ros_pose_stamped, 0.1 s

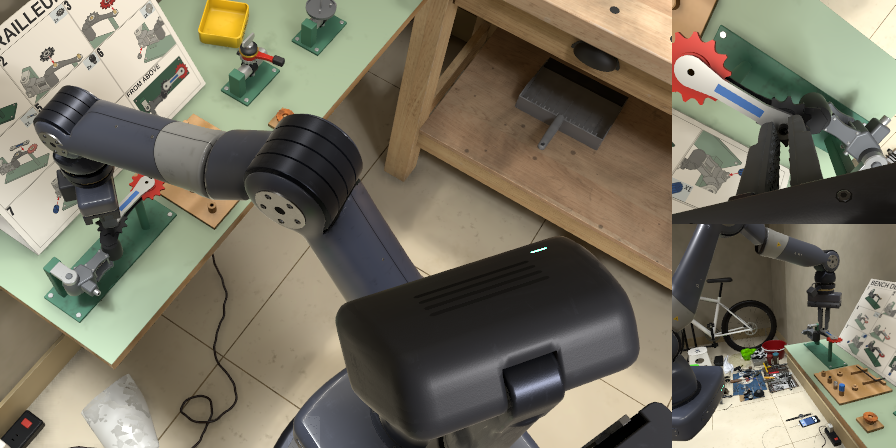R 522 254 123, 0 0 -100, -95 31 0, 11. Base. Camera -107 352 1147, 37 -31 -87, -56 -83 6
pose: {position: {x: 0.5223, y: 0.2535, z: 0.1231}, orientation: {x: 0.589, y: -0.808, z: -0.001, w: 0.002}}
gripper: {position: 0.0106}
base: {forward: 0.0000, left: 0.0000, turn_left: 0.000}

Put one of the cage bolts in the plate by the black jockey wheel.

pose: {position: {x: 0.5228, y: 0.2534, z: 0.1215}, orientation: {x: 0.572, y: -0.821, z: 0.000, w: 0.002}}
gripper: {position: 0.0212}
base: {forward: 0.0002, left: 0.0000, turn_left: 0.000}
